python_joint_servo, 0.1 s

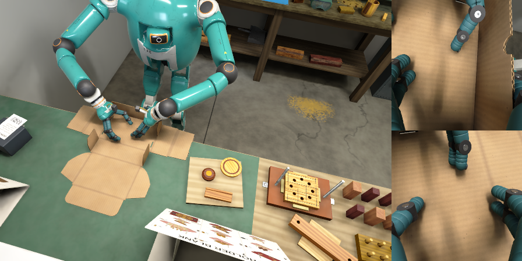R joints 66 45 -50 88 83 -55 55, 559 -43 22, 19 61 -77, 97 -23 6, 90, tips 0 -54 146, 12 53 146, -12 55 146. L joints 80 44 -65 77 112 -65 41, 513 22 39, -17 -61 -77, -98 2 20, 116, tips 0 67 146, 12 -68 146, -12 -65 147. Torso joints 444. Base. Camera 1192 344 962, -60 -6 -80, -18 98 7
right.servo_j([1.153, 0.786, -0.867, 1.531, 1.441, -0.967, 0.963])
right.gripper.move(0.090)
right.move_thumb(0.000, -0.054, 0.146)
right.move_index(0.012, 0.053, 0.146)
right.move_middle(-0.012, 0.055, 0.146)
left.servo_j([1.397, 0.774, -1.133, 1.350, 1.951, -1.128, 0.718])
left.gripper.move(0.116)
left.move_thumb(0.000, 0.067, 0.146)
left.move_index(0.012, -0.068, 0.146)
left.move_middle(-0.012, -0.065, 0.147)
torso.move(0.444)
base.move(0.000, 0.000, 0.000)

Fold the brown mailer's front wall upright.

right.servo_j([1.150, 0.773, -0.883, 1.503, 1.430, -0.972, 0.944])
right.gripper.move(0.075)
right.move_thumb(0.000, -0.053, 0.146)
right.move_middle(-0.012, 0.045, 0.148)
left.servo_j([1.396, 0.735, -1.141, 1.264, 1.982, -1.180, 0.689])
left.gripper.move(0.124)
left.move_thumb(0.000, 0.068, 0.146)
left.move_middle(-0.012, -0.079, 0.144)
torso.move(0.442)
